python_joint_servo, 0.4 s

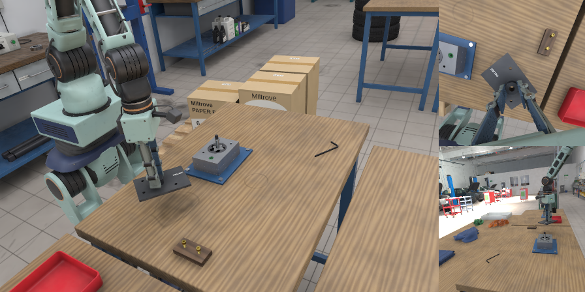R joints 11 21 -9 122 5 38 -55, 406 -131 998, -1 0 -100, 51 -86 -1, 29. Torso joints 436. Base. Camera 928 -589 1477, -49 69 -53, 85 52 -11
arm.servo_j([0.198, 0.367, -0.157, 2.126, 0.093, 0.661, -0.953])
arm.gripper.move(0.029)
torso.move(0.436)
base.move(0.000, 0.000, 0.000)

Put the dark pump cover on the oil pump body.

arm.servo_j([-0.013, 0.275, -0.262, 2.127, 0.100, 0.760, -0.279])
arm.gripper.move(0.018)
